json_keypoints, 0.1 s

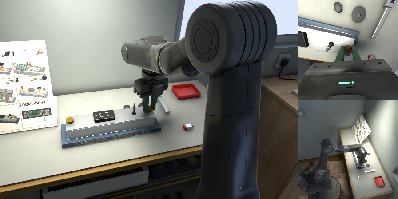R 563 16 87, 0 0 -100, 30 -95 0, 22. Base. Camera -51 255 587, 76 -29 -58, -31 -95 7
{"arm": {"points": [562.9, 16.5, 206.5, 556.6, 36.4, 86.5, 569.4, -3.8, 86.6]}, "base": [0.0, 0.0, 0.000]}

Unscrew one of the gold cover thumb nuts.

{"arm": {"points": [562.9, 16.1, 206.7, 555.7, 22.9, 86.7, 570.2, 9.2, 86.7]}, "base": [0.0, 0.2, 0.000]}
